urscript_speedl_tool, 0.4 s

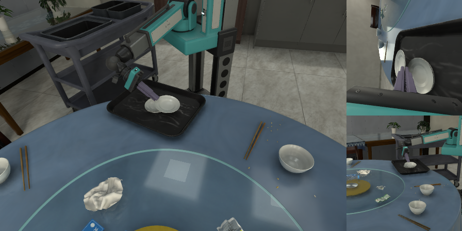R -117 602 803, 75 54 -39, -48 84 25, 3. Camera 678, -3 67 74, 100 5 0

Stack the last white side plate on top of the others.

speedl(in_tool([-0.031, 0.110, -0.124, 0.01, -0.01, 0.00]), a=5)
rq_move(255)
